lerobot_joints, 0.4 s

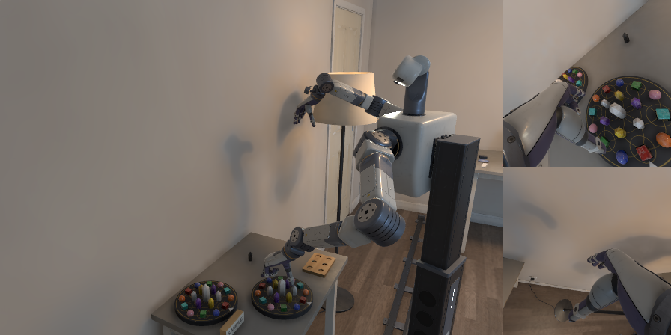R joints 98 23 -70 91 -116 97 -119, 605 -54 572, 0 0 -100, 100 0 0, 96, tips 15 -12 123, 21 106 124, 4 106 125, -13 107 122, -28 104 102. L joints -64 49 22 118 14 -32 52, 260 483 113, 0 1 -100, -94 -33 0, 71, tips 15 12 123, 16 -105 124, 6 -43 74, -10 -40 66, -21 -39 59. Torso joints 848. Camera -529 1269 886, 72 -62 -30, -66 -75 -2
{"right_j1.pos": 98.2, "right_j2.pos": 22.9, "right_j3.pos": -70.0, "right_j4.pos": 90.8, "right_j5.pos": -116.5, "right_j6.pos": 97.4, "right_j7.pos": -118.5, "right_grip.pos": 100, "right_thumb_x.pos": 15.0, "right_thumb_y.pos": -12.0, "right_thumb_z.pos": 123.1, "right_index_x.pos": 21.1, "right_index_y.pos": 105.6, "right_index_z.pos": 124.2, "right_middle_x.pos": 4.0, "right_middle_y.pos": 106.3, "right_middle_z.pos": 125.3, "right_ring_x.pos": -12.5, "right_ring_y.pos": 106.7, "right_ring_z.pos": 121.6, "right_little_x.pos": -28.1, "right_little_y.pos": 104.4, "right_little_z.pos": 102.2, "left_j1.pos": -63.8, "left_j2.pos": 49.2, "left_j3.pos": 22.4, "left_j4.pos": 117.8, "left_j5.pos": 14.5, "left_j6.pos": -31.6, "left_j7.pos": 52.5, "left_grip.pos": 74, "left_thumb_x.pos": 15.5, "left_thumb_y.pos": 12.1, "left_thumb_z.pos": 122.9, "left_index_x.pos": 15.6, "left_index_y.pos": -105.1, "left_index_z.pos": 124.0, "left_middle_x.pos": 6.4, "left_middle_y.pos": -43.3, "left_middle_z.pos": 74.0, "left_ring_x.pos": -9.9, "left_ring_y.pos": -40.2, "left_ring_z.pos": 65.7, "left_little_x.pos": -21.5, "left_little_y.pos": -39.2, "left_little_z.pos": 59.3, "t1.pos": 847.5}

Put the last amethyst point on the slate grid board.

{"right_j1.pos": 98.1, "right_j2.pos": 23.0, "right_j3.pos": -70.0, "right_j4.pos": 90.8, "right_j5.pos": -116.5, "right_j6.pos": 97.3, "right_j7.pos": -118.6, "right_grip.pos": 100, "right_thumb_x.pos": 14.9, "right_thumb_y.pos": -12.0, "right_thumb_z.pos": 123.1, "right_index_x.pos": 21.1, "right_index_y.pos": 105.6, "right_index_z.pos": 124.3, "right_middle_x.pos": 3.9, "right_middle_y.pos": 106.3, "right_middle_z.pos": 125.3, "right_ring_x.pos": -12.6, "right_ring_y.pos": 106.7, "right_ring_z.pos": 121.6, "right_little_x.pos": -28.1, "right_little_y.pos": 104.3, "right_little_z.pos": 102.2, "left_j1.pos": -66.9, "left_j2.pos": 30.5, "left_j3.pos": 33.4, "left_j4.pos": 135.3, "left_j5.pos": 24.8, "left_j6.pos": -43.5, "left_j7.pos": 30.6, "left_grip.pos": 75, "left_thumb_x.pos": 15.5, "left_thumb_y.pos": 12.2, "left_thumb_z.pos": 122.9, "left_index_x.pos": 15.7, "left_index_y.pos": -105.4, "left_index_z.pos": 124.2, "left_middle_x.pos": 6.4, "left_middle_y.pos": -43.3, "left_middle_z.pos": 74.1, "left_ring_x.pos": -9.9, "left_ring_y.pos": -40.3, "left_ring_z.pos": 65.0, "left_little_x.pos": -21.0, "left_little_y.pos": -39.5, "left_little_z.pos": 58.5, "t1.pos": 847.7}
